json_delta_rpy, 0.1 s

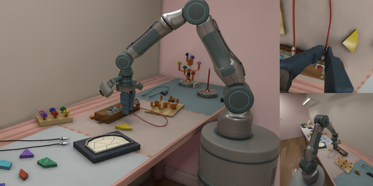R 503 159 52, -2 -6 -100, 7 100 -6, 8. Base. Camera -300 1431 604, 48 -83 -29, -86 -51 3

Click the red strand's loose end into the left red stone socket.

{"arm": {"position": {"x": 2.3, "y": -0.4, "z": 0.1}, "grip": 0.08}}
